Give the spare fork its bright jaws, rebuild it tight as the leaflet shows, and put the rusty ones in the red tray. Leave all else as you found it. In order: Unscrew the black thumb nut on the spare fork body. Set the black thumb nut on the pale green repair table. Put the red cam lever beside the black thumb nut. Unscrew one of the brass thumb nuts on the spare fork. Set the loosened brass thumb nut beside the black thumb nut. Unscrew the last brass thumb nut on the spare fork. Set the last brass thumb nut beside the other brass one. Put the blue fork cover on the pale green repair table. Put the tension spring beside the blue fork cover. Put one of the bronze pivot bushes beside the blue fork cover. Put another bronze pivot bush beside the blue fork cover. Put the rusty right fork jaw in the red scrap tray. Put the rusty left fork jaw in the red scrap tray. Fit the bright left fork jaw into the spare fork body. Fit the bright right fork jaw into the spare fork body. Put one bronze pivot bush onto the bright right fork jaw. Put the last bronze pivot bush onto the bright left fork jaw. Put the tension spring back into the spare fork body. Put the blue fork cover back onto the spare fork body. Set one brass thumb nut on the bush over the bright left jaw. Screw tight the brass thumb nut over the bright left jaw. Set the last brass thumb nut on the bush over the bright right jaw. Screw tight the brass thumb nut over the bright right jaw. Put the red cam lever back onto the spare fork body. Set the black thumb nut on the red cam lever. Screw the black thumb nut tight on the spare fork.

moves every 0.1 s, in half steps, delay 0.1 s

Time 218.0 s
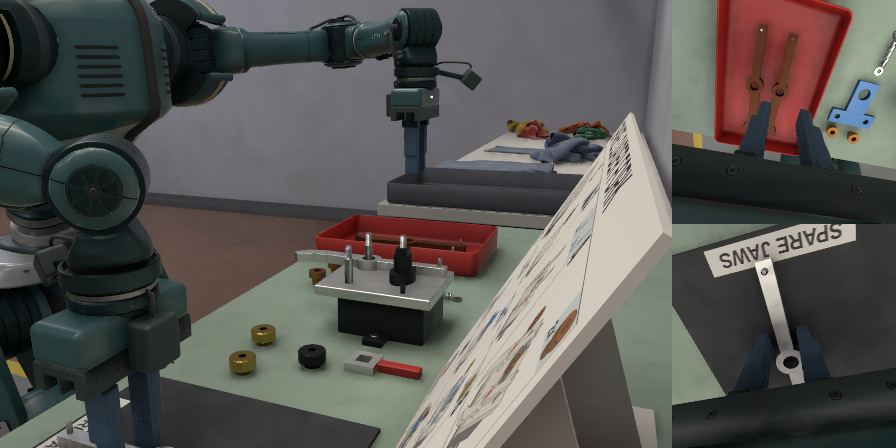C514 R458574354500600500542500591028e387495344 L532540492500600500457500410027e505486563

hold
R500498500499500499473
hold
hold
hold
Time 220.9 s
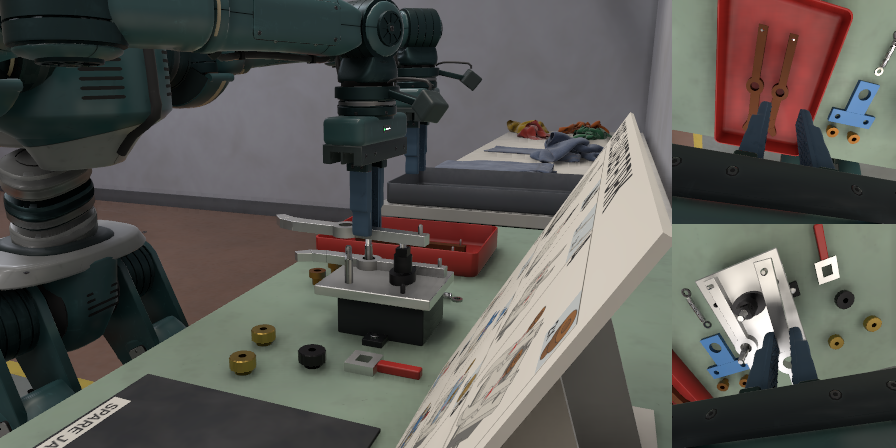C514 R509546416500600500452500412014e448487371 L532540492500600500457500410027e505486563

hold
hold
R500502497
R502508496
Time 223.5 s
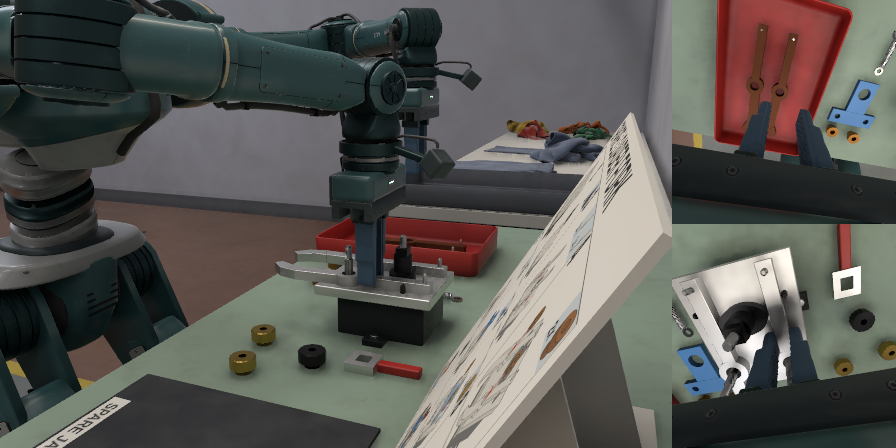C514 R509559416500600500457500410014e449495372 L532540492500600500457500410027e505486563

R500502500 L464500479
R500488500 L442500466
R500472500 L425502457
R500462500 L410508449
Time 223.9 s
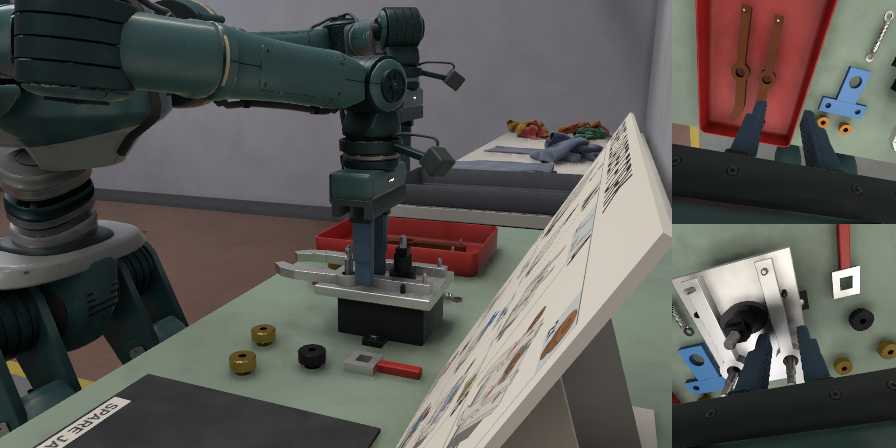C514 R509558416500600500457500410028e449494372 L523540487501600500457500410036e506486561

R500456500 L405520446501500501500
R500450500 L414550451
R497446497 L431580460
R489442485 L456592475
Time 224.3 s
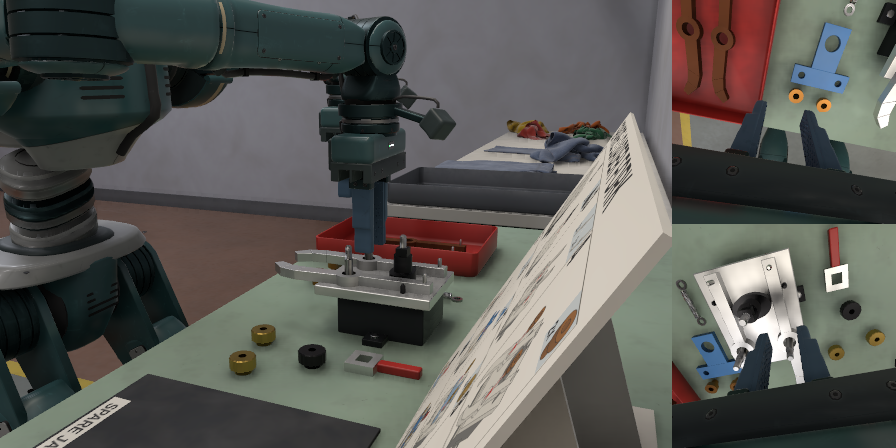C514 R509548416500600500457500410028e449490372 L504548476500600501457501410036e510487551

R477440466500504500500 L478586488
R459450440500506500500 L490570495
R443468417500506500500 L496552498e500518494
R433482407501506501500 L499528499
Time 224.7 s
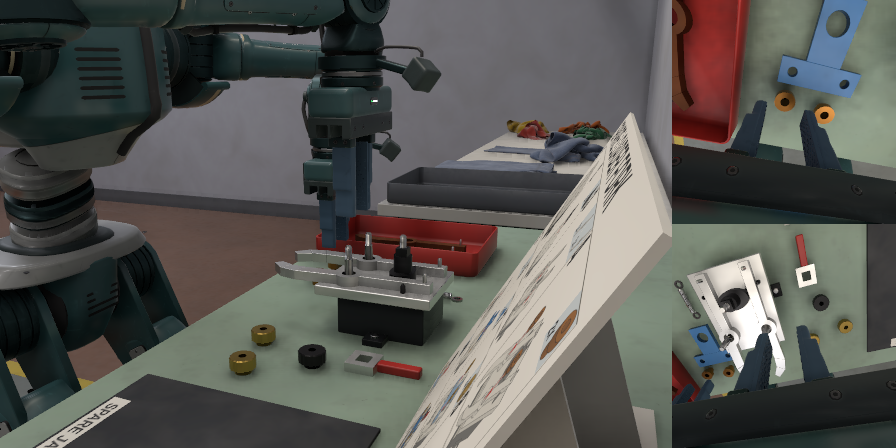C514 R503536407501600500454500411028e443484365 L499565473500600500457500410036e512496546

R431492404501508501500
R432500402500508500500
R435504405499508501500
R440510414500508503500
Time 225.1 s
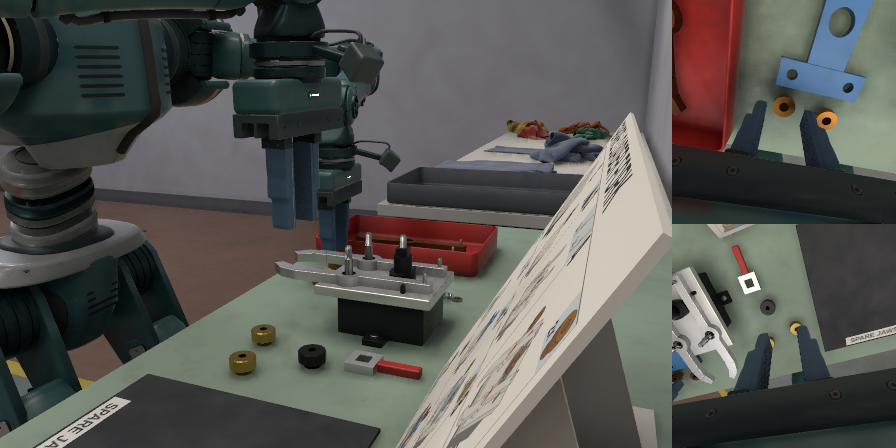C514 R488535385501600500449501414028e423484352 L499568473500600500457500410036e512497545

R449514427501506501500e430504477
R463520447500506500500
R476522468
R488516484499502501500
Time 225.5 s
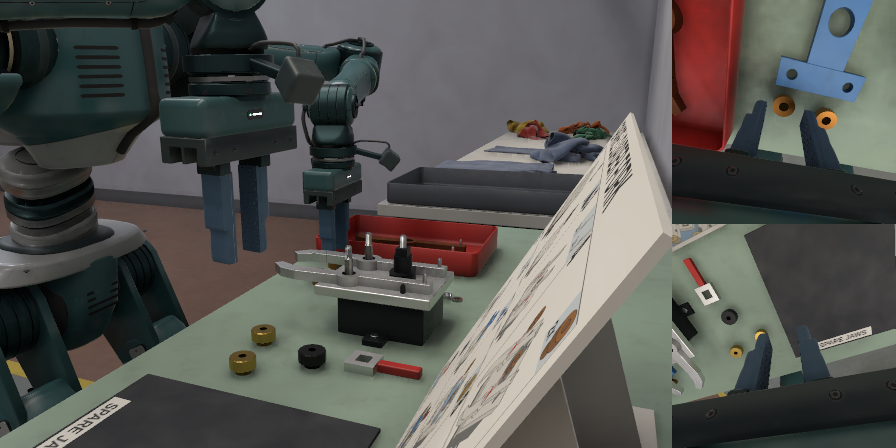C514 R478538371501600501445501416028e408486346 L499567473500600500457500410036e512497545

hold
hold
hold
L501508499
L501518499
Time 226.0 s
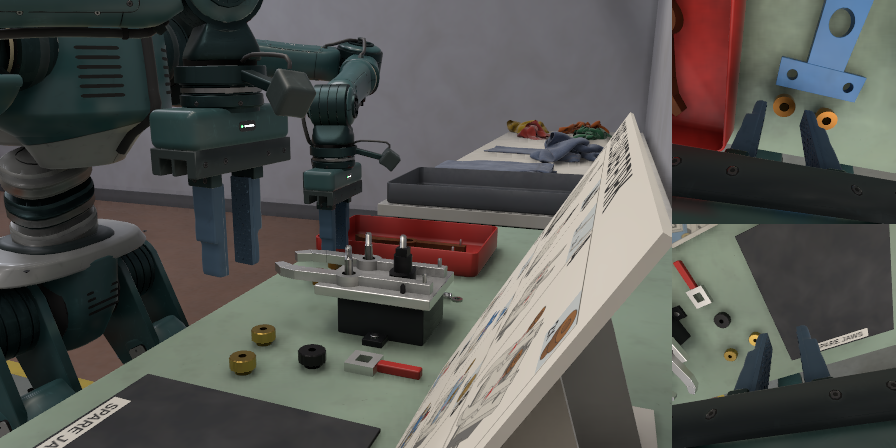C514 R477540370500600500445500417028e406487345 L499567473500600500457500410036e512497545

L500526500
L500524500
L500516500
hold
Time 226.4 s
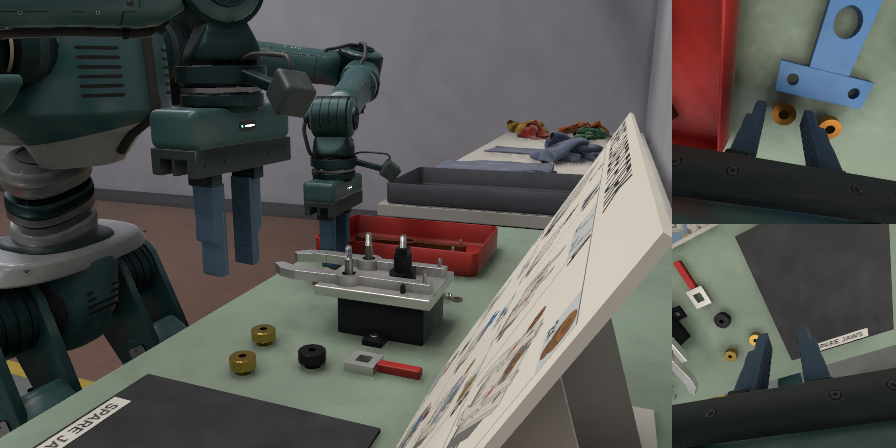C514 R477540370500600500445500417028e406487345 L499572473500600500457500410036e512499545

hold
hold
L500498500500500500480
hold
hold
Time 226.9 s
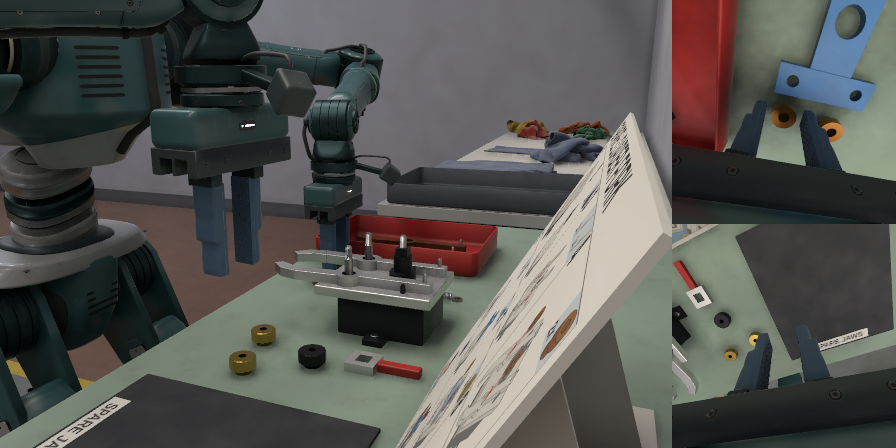C514 R477540370500600500445500417028e406487345 L499573473500600500457500410034e512500545

hold
hold
hold
L500494500500500500490
L500484500
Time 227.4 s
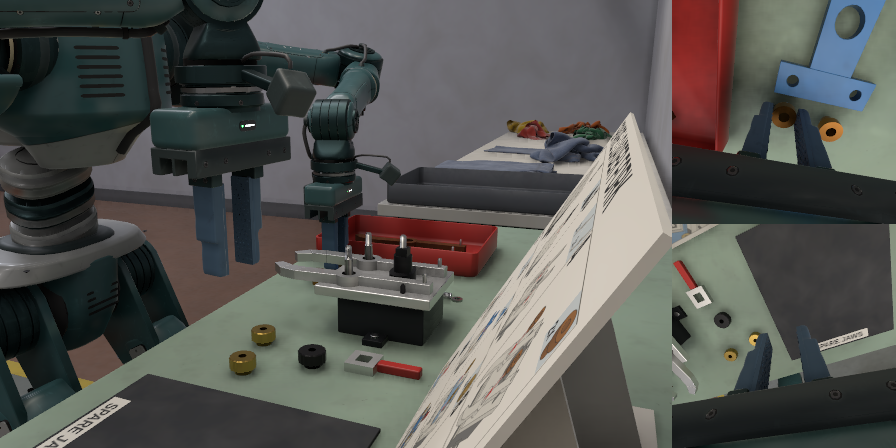C514 R477540370500600500445500417028e406487345 L499573473500600500457500410024e512500545

L500474500
L500466500
L500448497
L502424493
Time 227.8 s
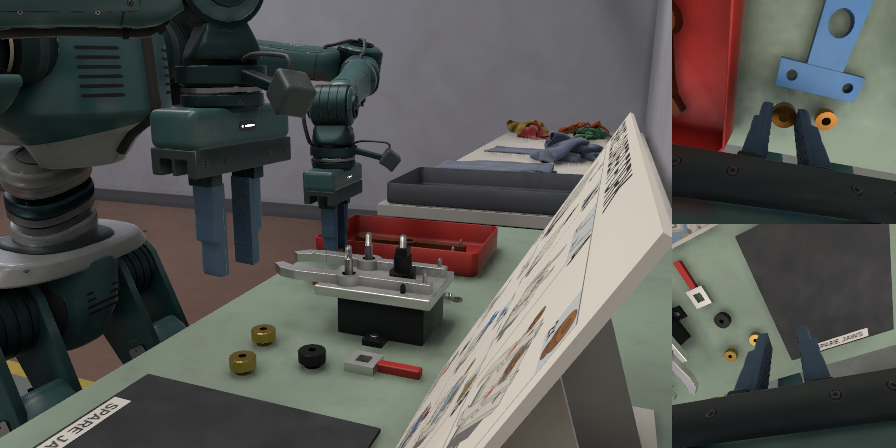C514 R477540370500600500445500417028e406487345 L499566473500600500457500410023e512497545

L501404477
L502392455
L503402424
L505428393e510460396
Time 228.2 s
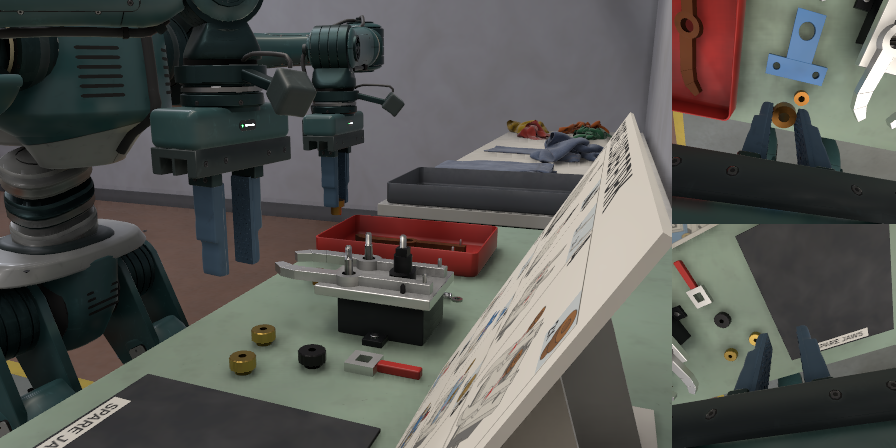C514 R477540370500600500445500417028e406487345 L500545466500600500457500410023e513489542

L505460373e502470378
L507484366
L508504370
L507518380497500500500
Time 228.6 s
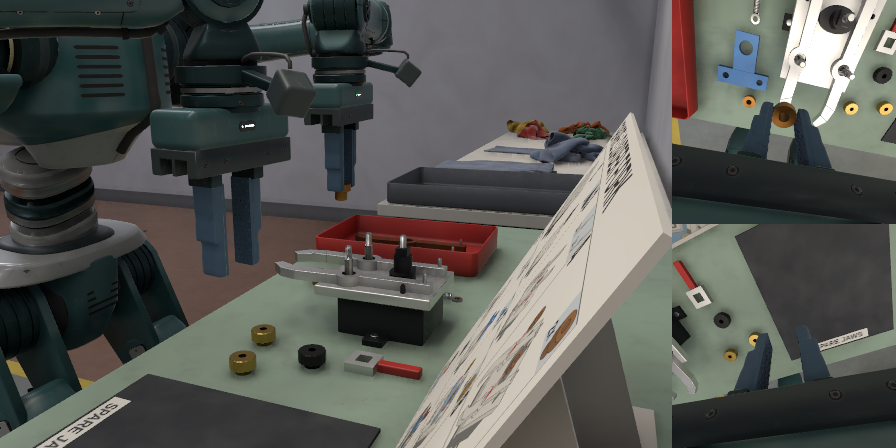C514 R477540370500600500445500417028e406487345 L501537438500600501457501410023e514482516

L504530407
L504538439
L504534469
hold
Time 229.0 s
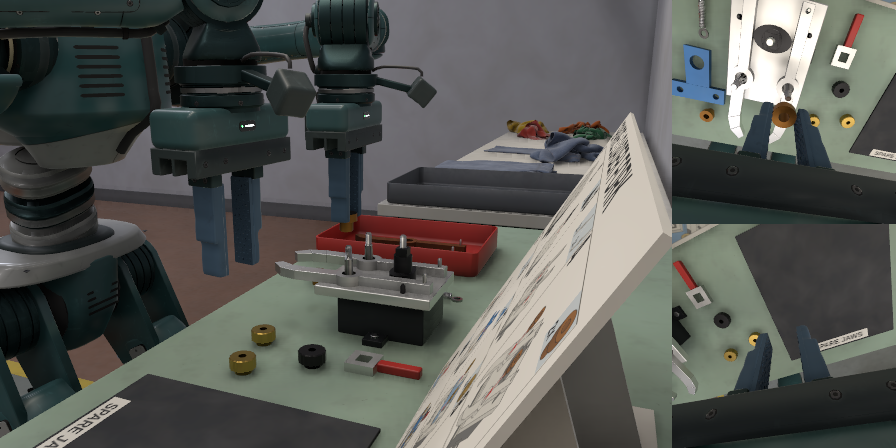C514 R477540370500600500445500417028e406487345 L502543421500600500457500410023e509486496

hold
R500500500
hold
L501502499
L503506500
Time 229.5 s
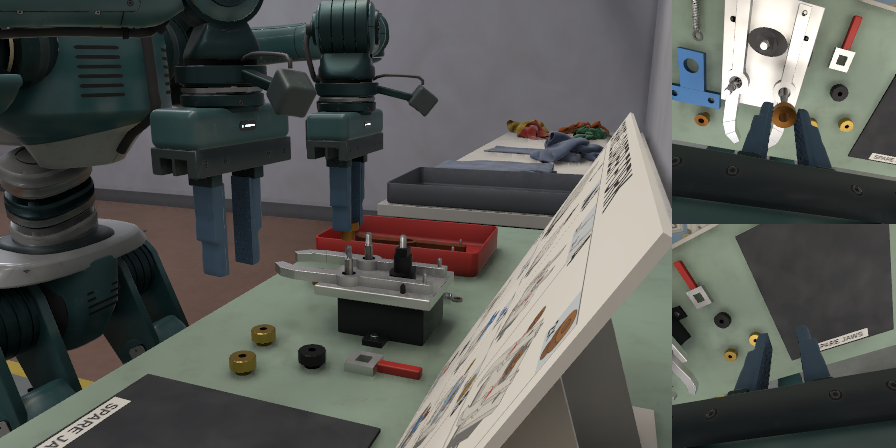C514 R477540370500600500445500417028e406487345 L503544420500600500457500410023e508487495

L503512500
L503518500
L500522500
L500526500
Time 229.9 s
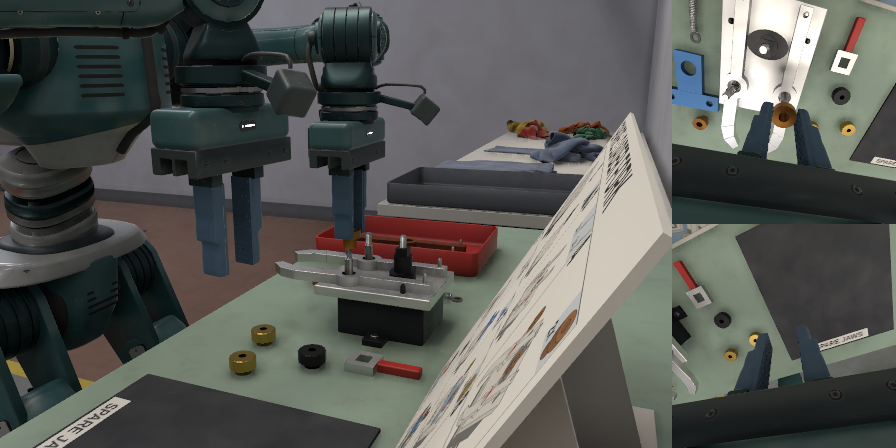C514 R477540370500600500445500417028e406487345 L503547420500600500457500410023e508488495

L500526500
L499526499
L500524497
L500518497
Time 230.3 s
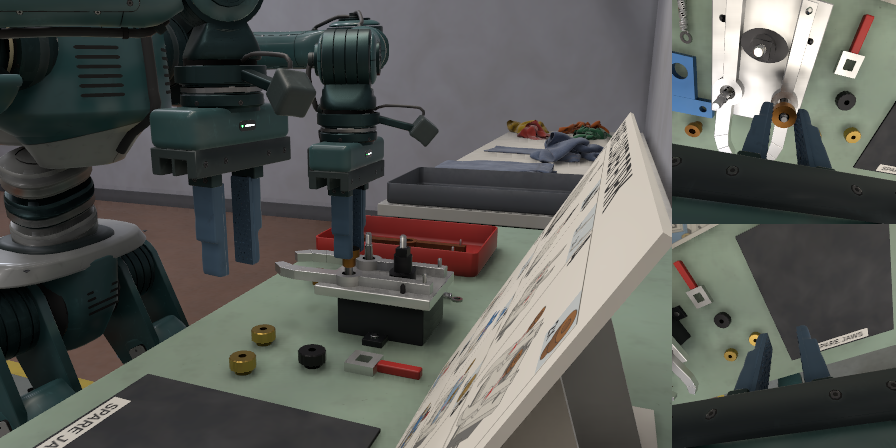C514 R477540370500600500445500417028e406487345 L503553420500600500457500410023e508491495

L501512499
L501512499
L503510500
hold
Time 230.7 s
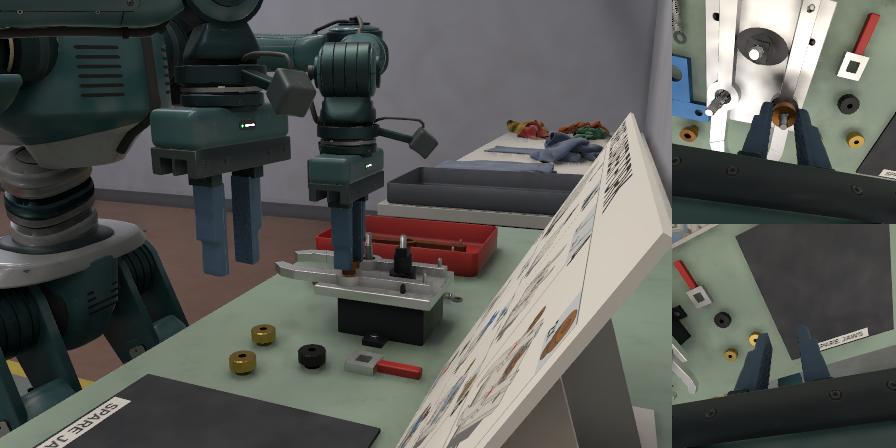C514 R477540370500600500445500417028e406487345 L503556420500600500457500410023e508493494

hold
hold
L503504500
L501508501
L501508501
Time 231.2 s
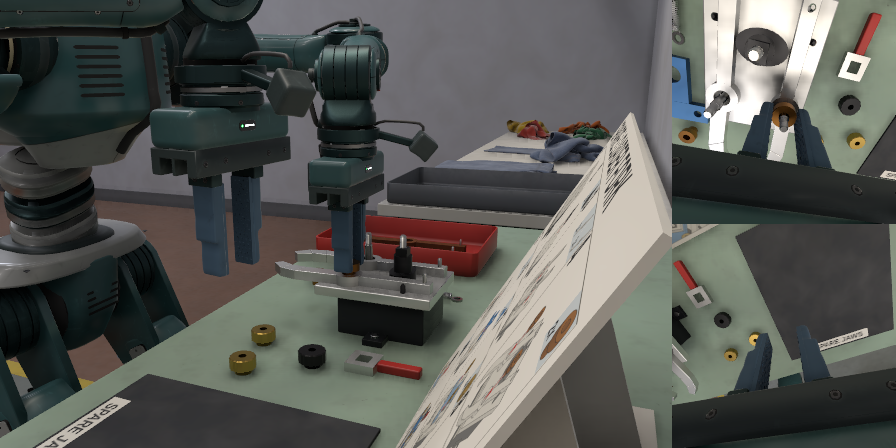C514 R477540370500600500445500417028e406487345 L503557420500600500457500410023e508493495

L503506500
hold
hold
hold
L503502500500500500512
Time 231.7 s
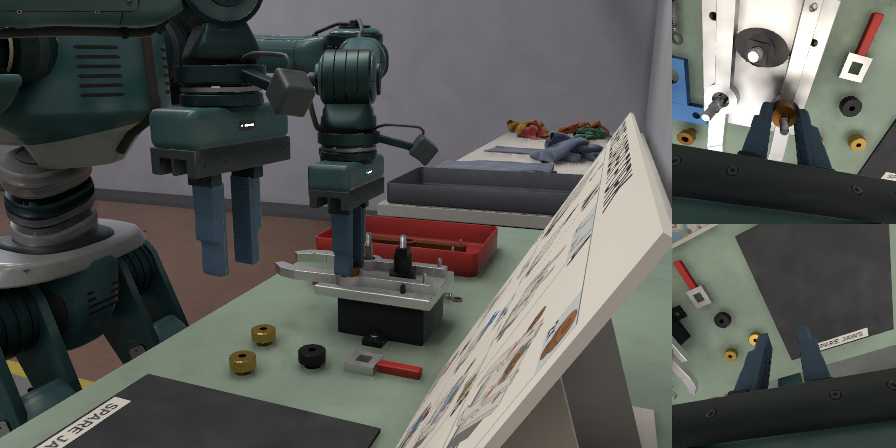C514 R477540370500600500445500417028e406487345 L503558420500600500457500410023e508494495

hold
L500502500
hold
L499490501
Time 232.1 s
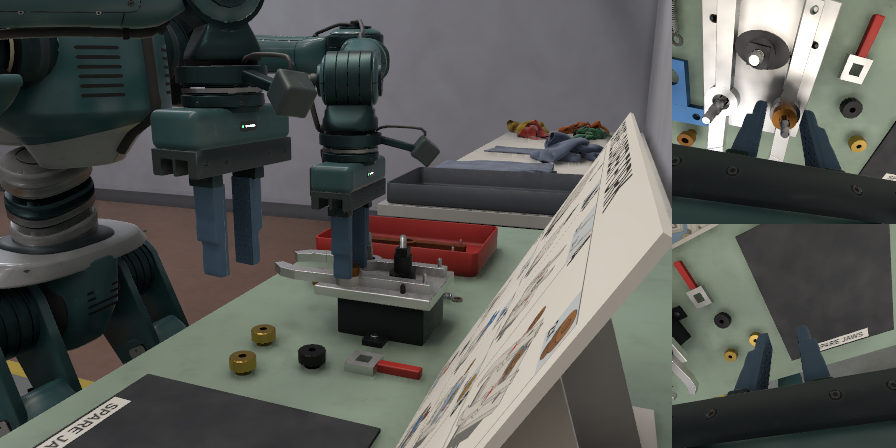C514 R477540370500600500445500417028e406487345 L503558420500600500457500410035e508494495

L500472500
L500452500
L500440500
L497440514
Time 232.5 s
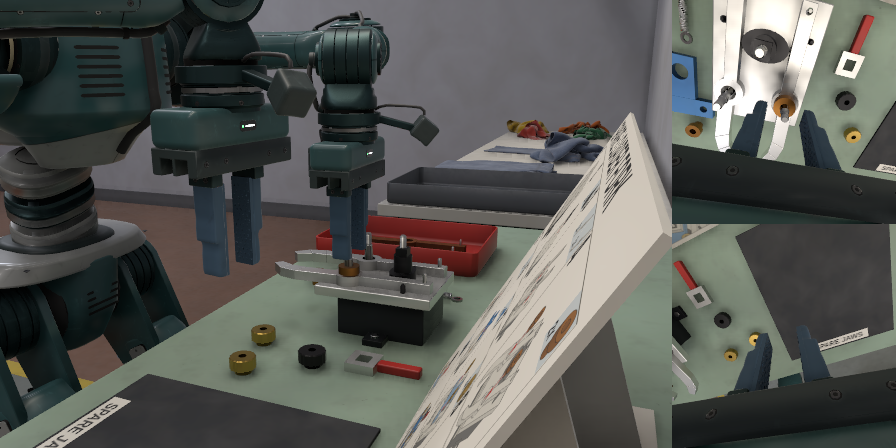C514 R477540370500600500445500417028e406487345 L503551420500600500457500410035e509491495

L490452542
L483468570
L479482595
L474498608
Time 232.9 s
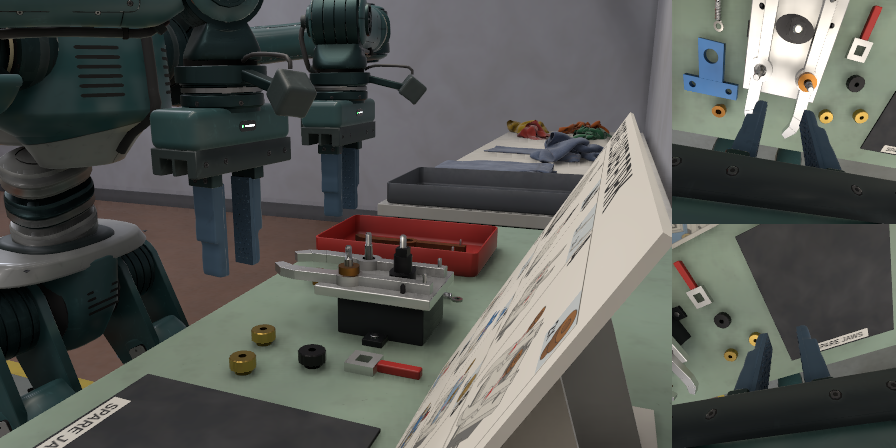C514 R477540370500600500445500417028e406487345 L500541431500600500457500410035e511485503

L473512612
L474538605
L479568590503500500500e502526574
L485586563
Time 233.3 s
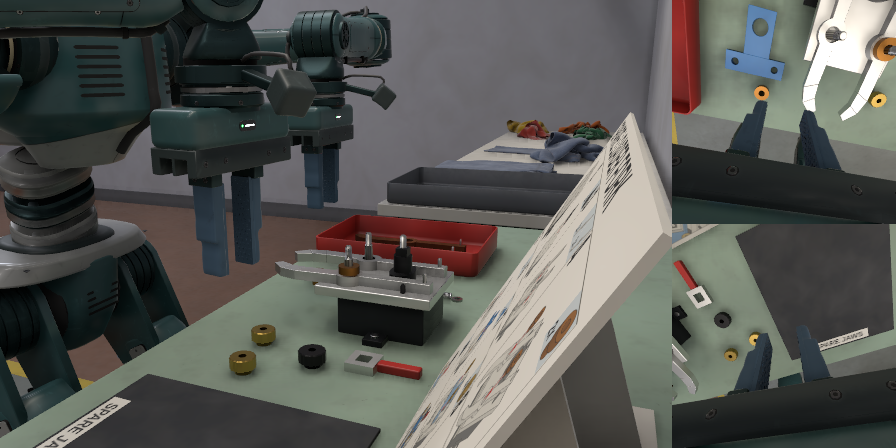C514 R477540370500600500445500417028e406487345 L494547454500600499457499410035e515487525

L490586536
L495576518
L498560507500500500500
L500538503
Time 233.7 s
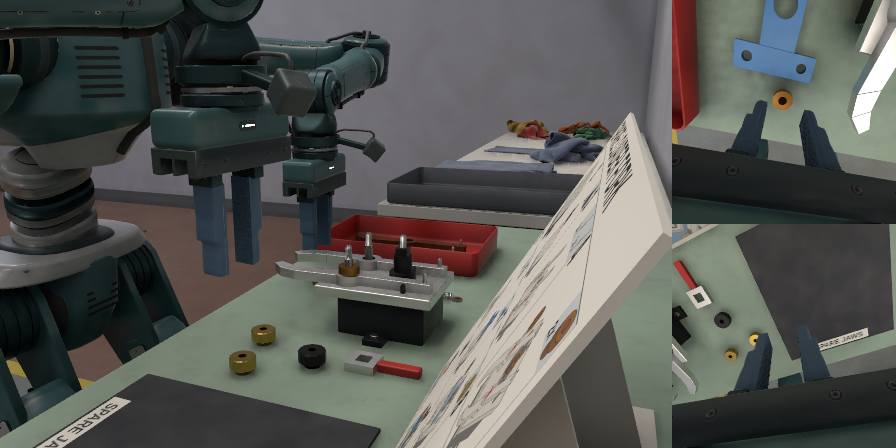C514 R477540370500600500445500417028e406487345 L492564462500600500457500410035e514495532

L500516500
L500504500
hold
hold
L500508500
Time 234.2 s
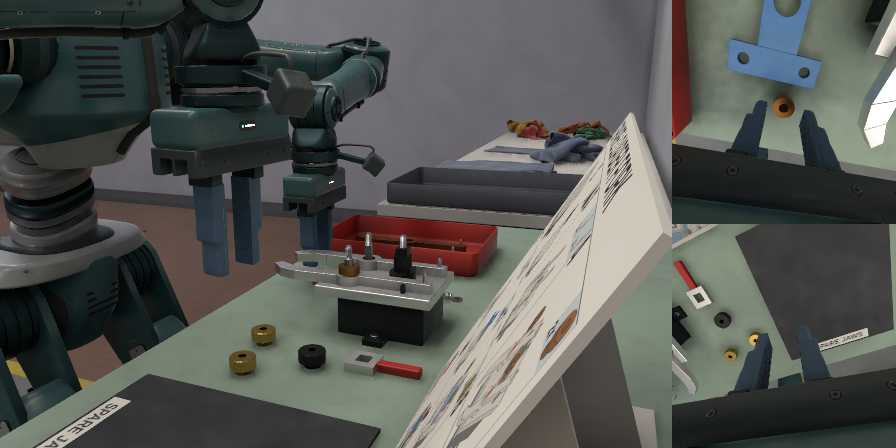C514 R477540370500600500445500417028e406487345 L492567462500600500457500410035e514498532

L499516501
L499524501
L500524500
L500516500
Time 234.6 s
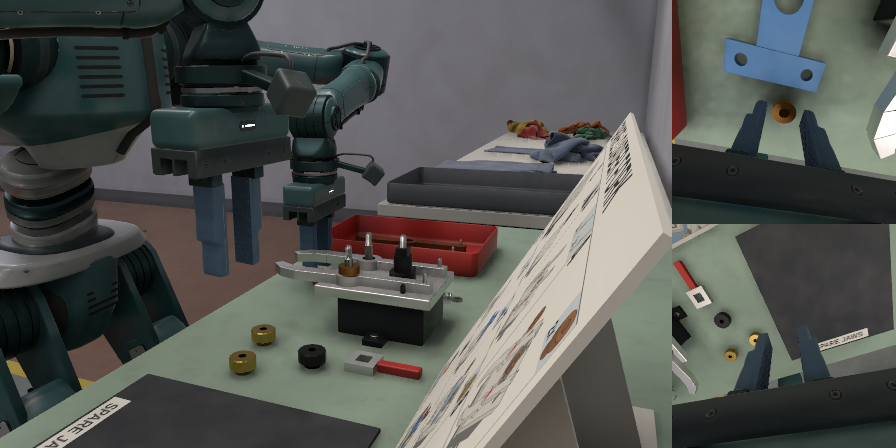C514 R477540370500600500445500417028e406487345 L492571462500600500457500410035e514499532

hold
hold
hold
L500500500500500500481
hold
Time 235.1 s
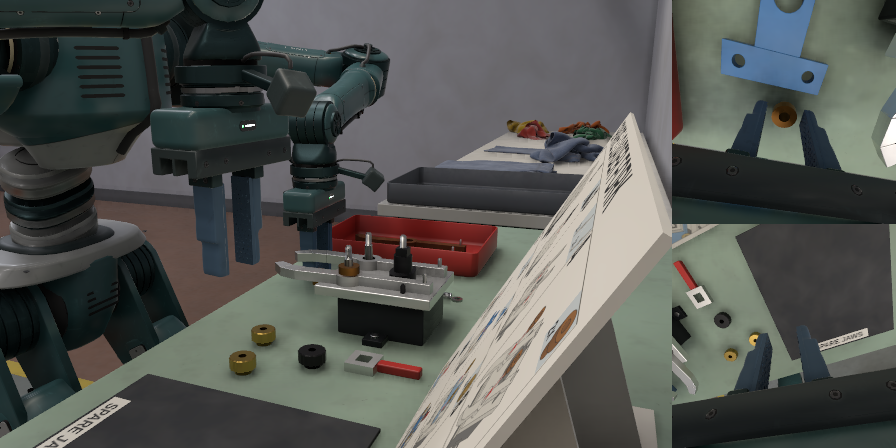C514 R477540370500600500445500417028e406487345 L492573462500600500457500410035e514500532

hold
hold
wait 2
L500494500500500500490
L500484500
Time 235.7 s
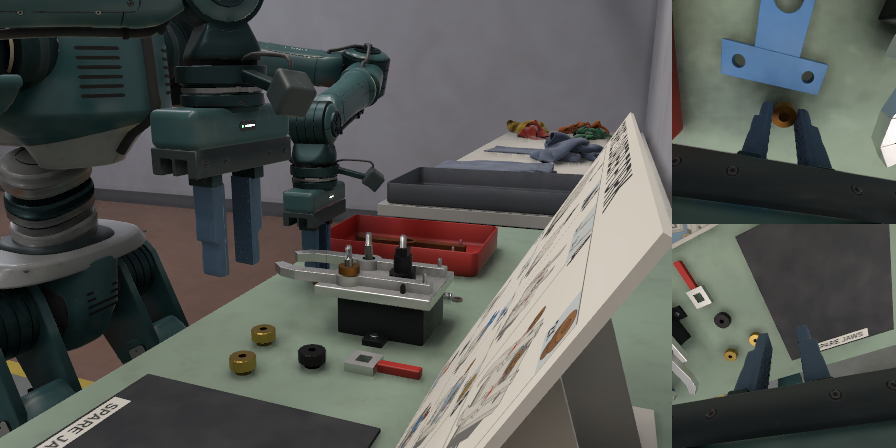C514 R477540370500600500445500417028e406487345 L492573462500600500457500410024e514500532

L500472500
L500464500
L501448499
L502426496
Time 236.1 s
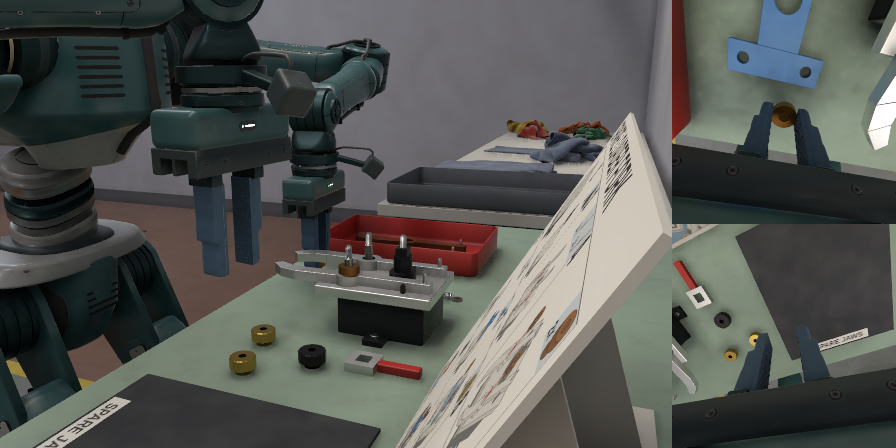C514 R477540370500600500445500417028e406487345 L492567462500600500457500410023e514498532

L508404488
L515390475e501440483
L530400450e500446462
L547428421e498462436
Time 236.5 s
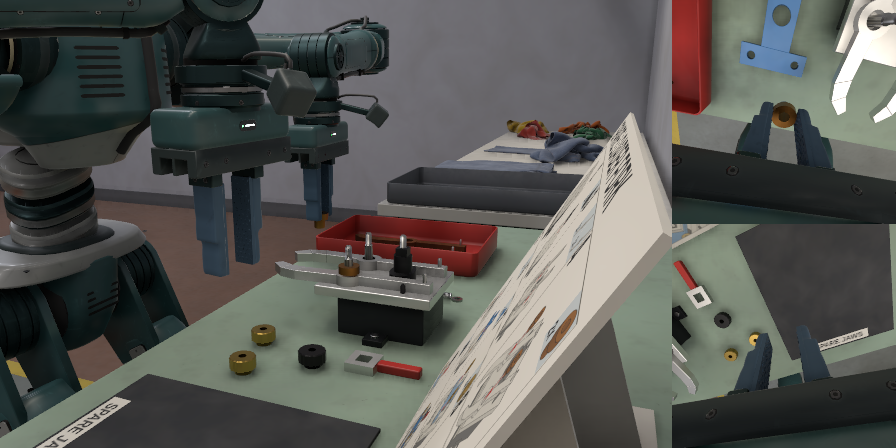C514 R477540370500600500445500417028e406486345 L494547459500600500457500410023e514488531

L558466406
L558500406
L544524427
L527538456
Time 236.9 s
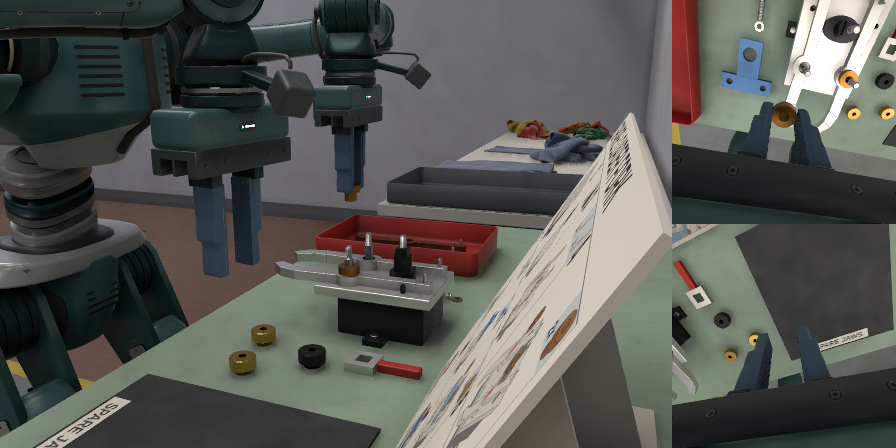C514 R477540370500600500445500417028e406487345 L506538441499600501457500410023e514483515

L514536479
L506520492
L501506499
hold
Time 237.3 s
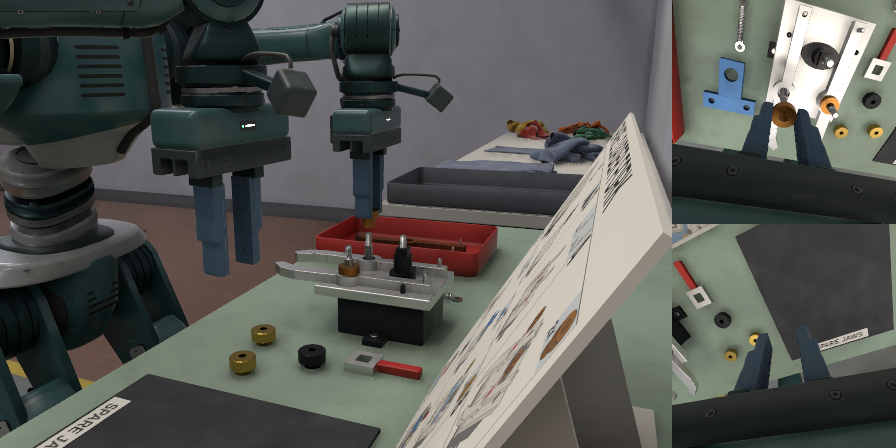C514 R477540370500600500445500417028e406487345 L510544434500600500457500410023e513486509

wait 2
L499502501
L499508501
L499516501
L500520500
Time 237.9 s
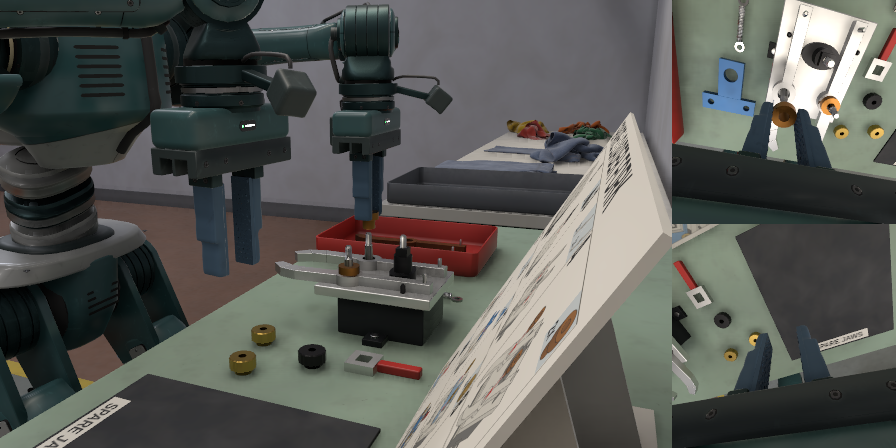C514 R477540370500600500445500417028e406487345 L509545435500600500457500410023e513487510

L500524500
L500526500
L500526500
L503524500
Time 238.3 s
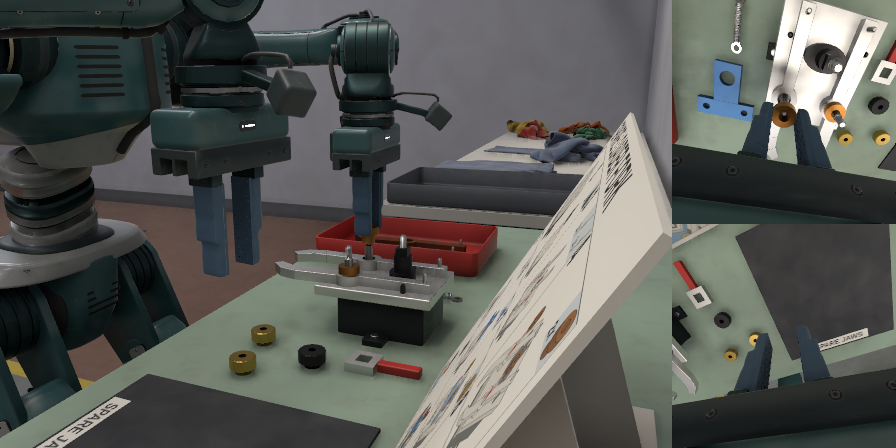C514 R477540370500600500445500417028e406487345 L509550435500600500457500410023e513489510

L501520499
L501516499
L500512500
L501510501
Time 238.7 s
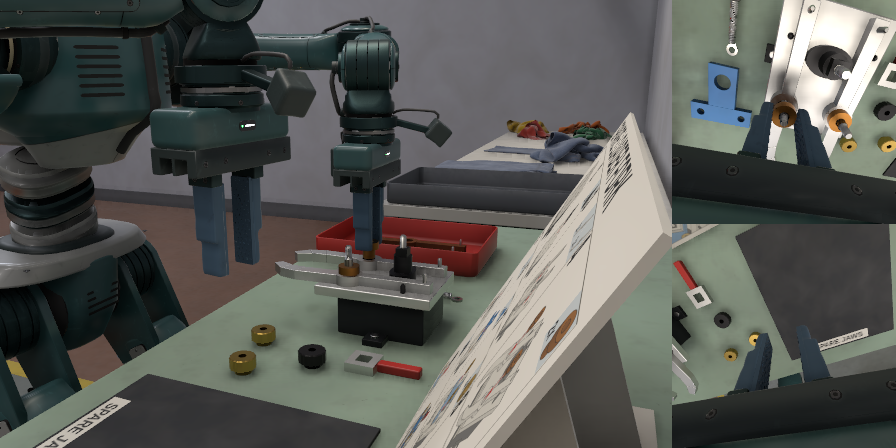C514 R477540370500600500445500417028e406487345 L510555435500600500457500410023e513492509

L501508501
hold
hold
hold
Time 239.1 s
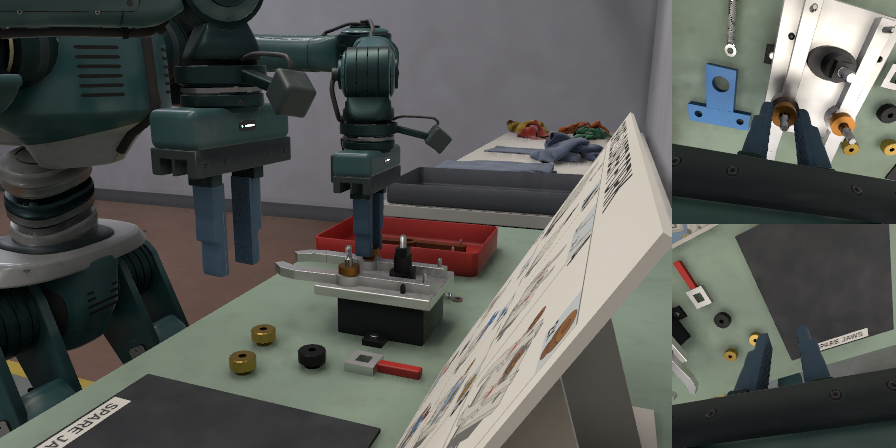C514 R477540370500600500445500417028e406487345 L510556435500600500457500410023e513493509

L500502500
L500506500
L500508500
L500506500
hold
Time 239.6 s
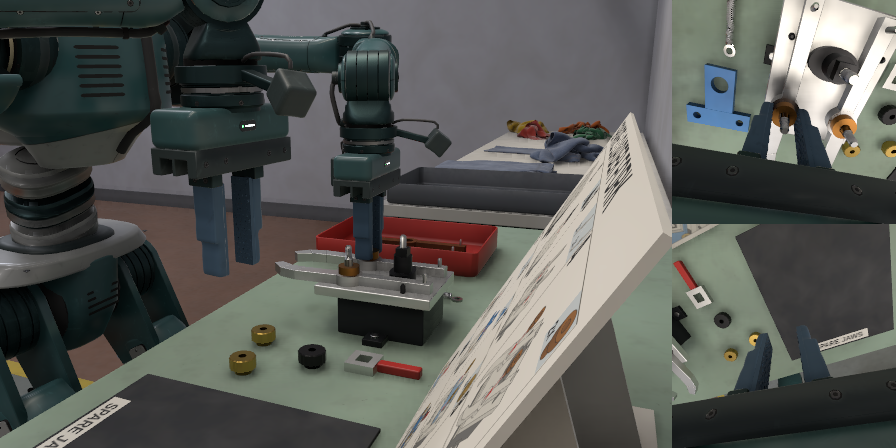C514 R477540370500600500445500417028e406487345 L510558435500600500457500410023e513493509

L500502500
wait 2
L500502500499502501510
L500502500499502501509
L500500500500500500500
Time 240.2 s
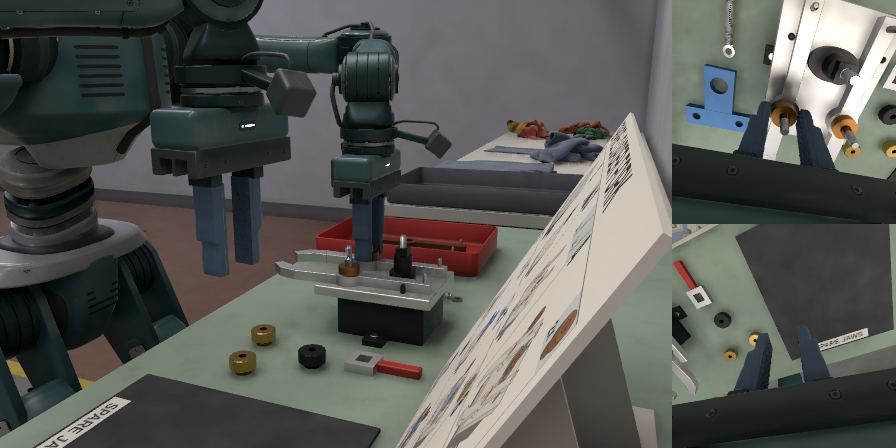C514 R477540370500600500445500417028e406487345 L510558435500600500456500410032e513493509

hold
L500490500
L500472500
L500454500
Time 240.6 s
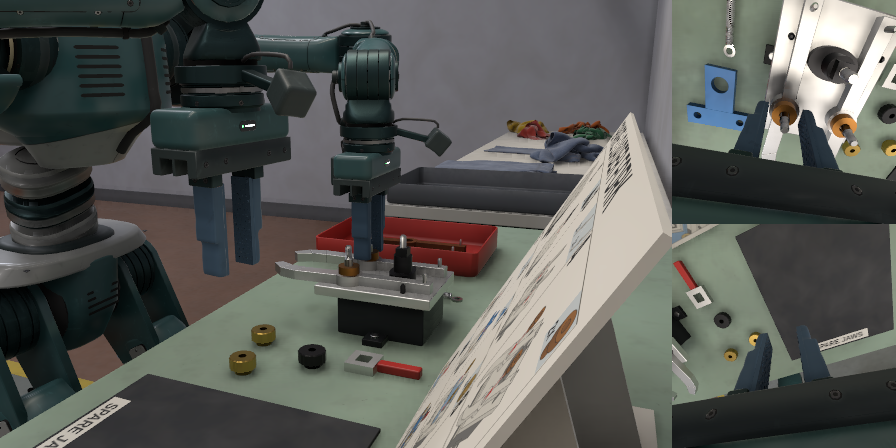C514 R477540370500600500445500417028e406487345 L510556435500600500456500410032e513493509

L500442500
L511440506
L533448516
L560470529
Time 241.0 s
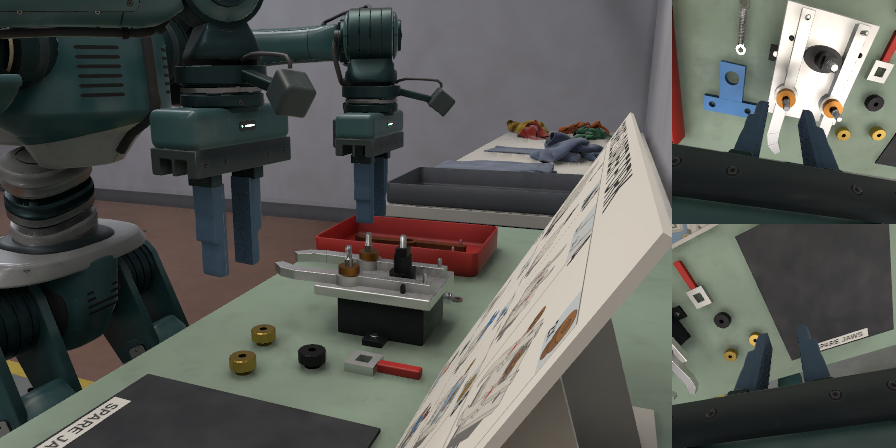C514 R477540370500600500445500417028e406487345 L511544436500600500456500410032e513487511

L585494539
L585530539
L567570531
L542590519
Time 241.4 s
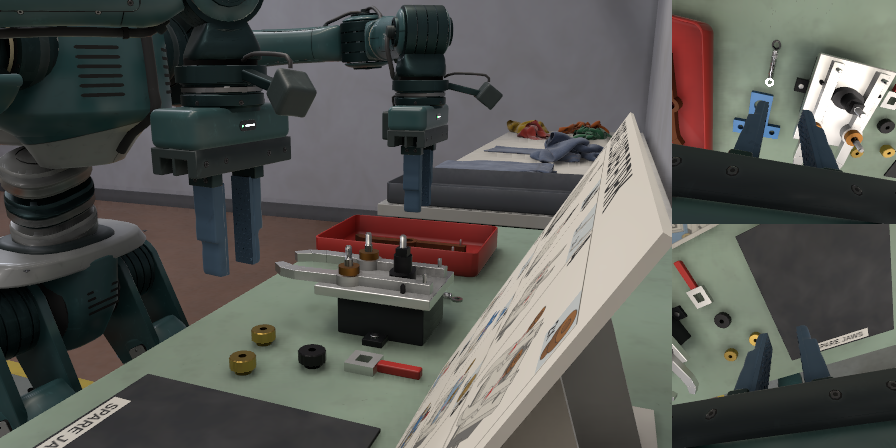C514 R477540370500600500445500417028e406487345 L528546444500600500457500410032e514487517

L522590509
L510576505
L504558502
L500536500
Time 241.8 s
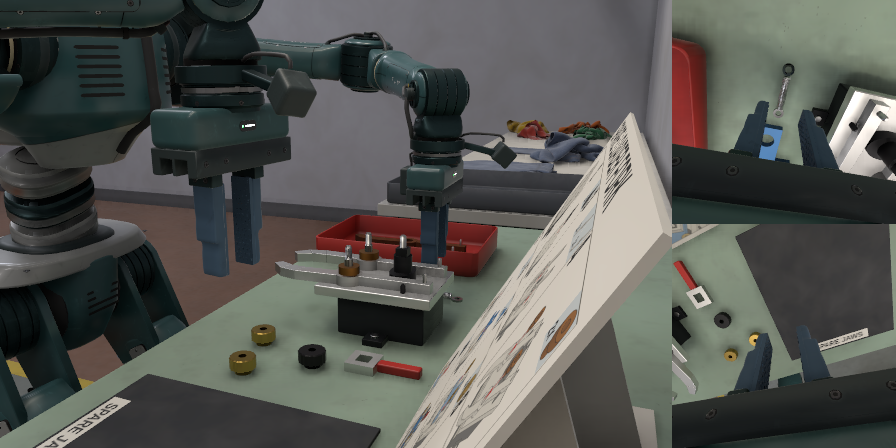C514 R477540370500600500445500417028e406487345 L532564446500600500456500410032e514497518

L500516500
hold
hold
L501506499500498500489
L504516499
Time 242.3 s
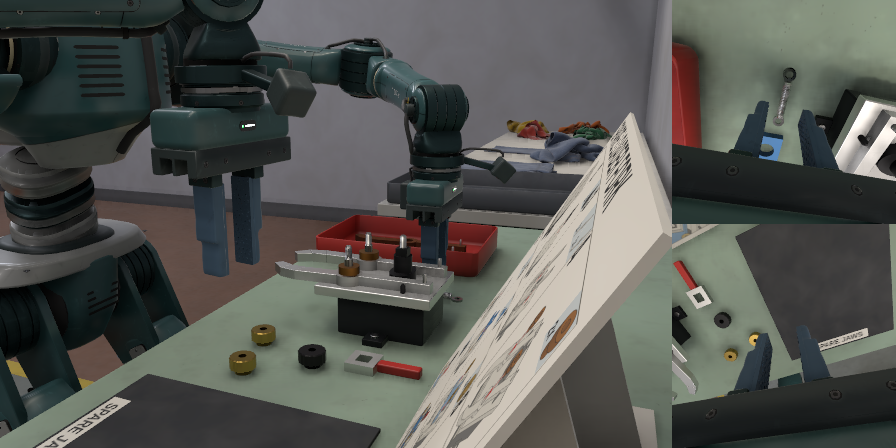C514 R477540370500600500445500417028e406487345 L532568446500600500456500410032e514499518

L503528500
L501534501
L500530500
L500522500
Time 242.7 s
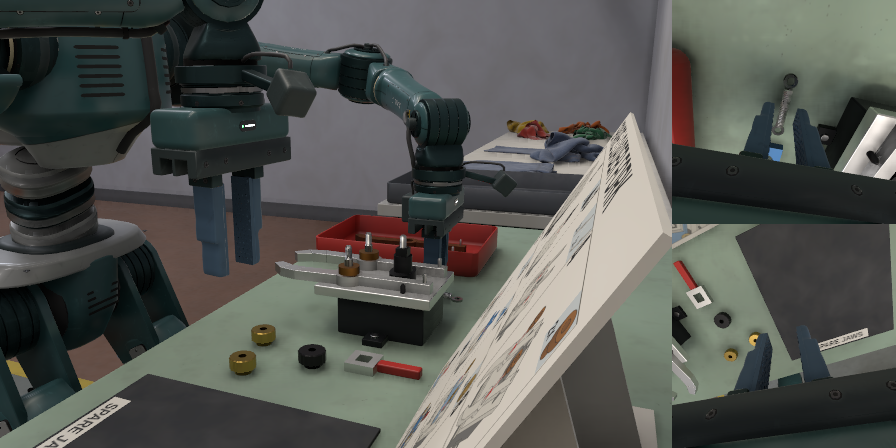C514 R477540370500600500445500417028e406487345 L533573446500600500457500410021e513502517

L500512500
hold
hold
L500500500500500500478
hold
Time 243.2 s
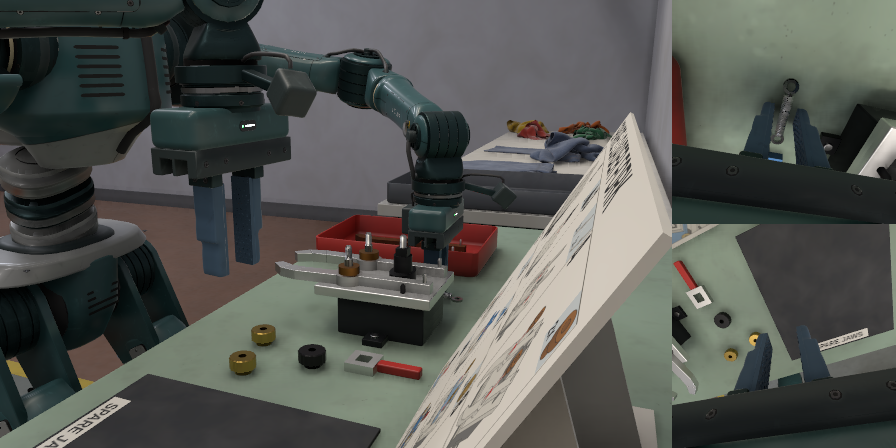C514 R477540370500600500445500417028e406487345 L533576446500600500457500410021e513503516

hold
hold
hold
hold
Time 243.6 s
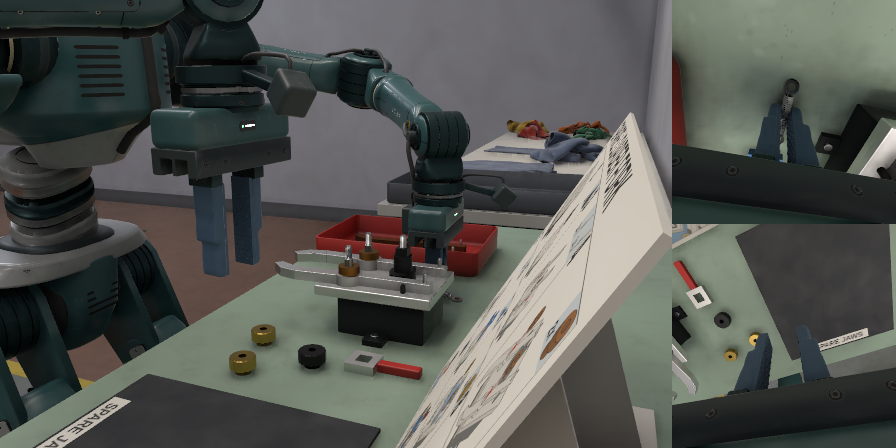C514 R477540370500600500445500417028e406487345 L533576446500600500457500410008e513503516

L500494500
L500472500
L500446500500496500500e505466506
L500430500500474500500
L499424496501450501500
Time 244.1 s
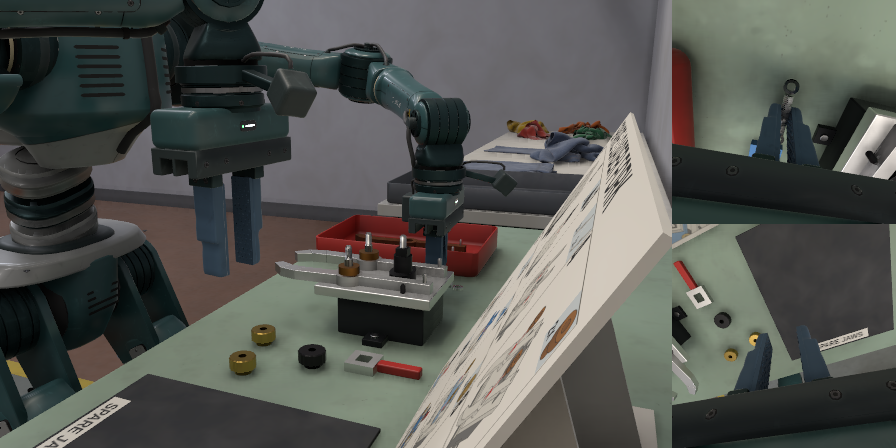C514 R477540370500600500445500417028e406486345 L533570446500600500458500409008e514500517

L498414489501428501500
L494402479501410501500
L488406457500404500500
L484422433500402500500
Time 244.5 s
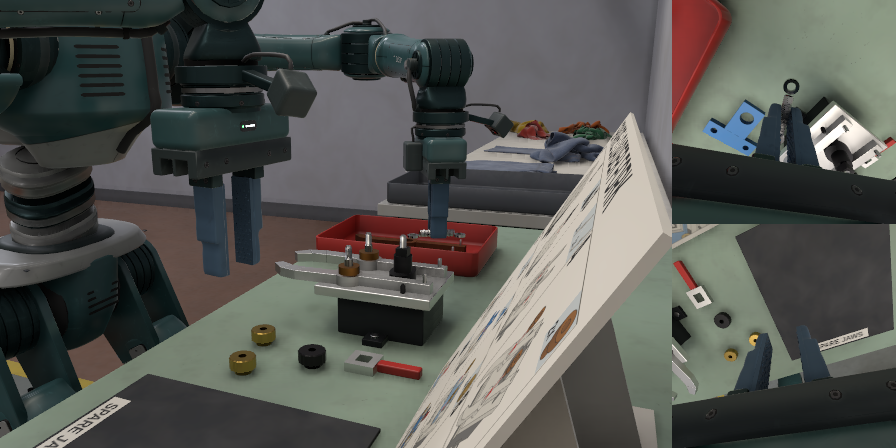C514 R477540370500600500445500417028e406486345 L532551443500600500509500400008e514490516

L480456413501402501500
L477490404500404500500
L481518417500418500500
L486536440500438500500
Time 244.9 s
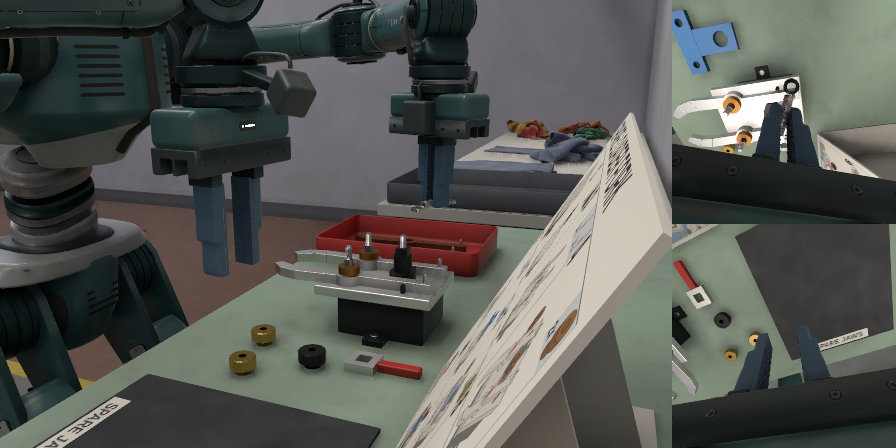C514 R477540370500600500445500417028e406486345 L528540426499600501573501432008e510486498

L493546469499464499500
L499548490
L503542500
L501534501
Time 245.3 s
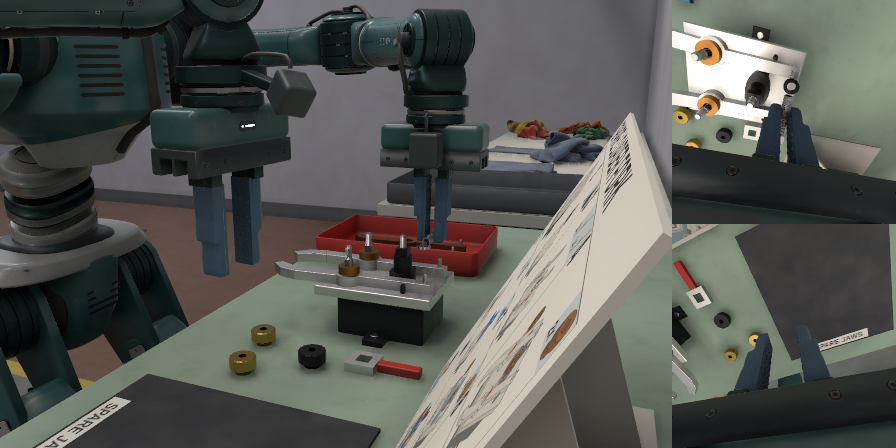C514 R477540370500600500445500417028e406486345 L527549417500600500590500457008e506490490

L500518500
hold
L500500500
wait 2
L501504501
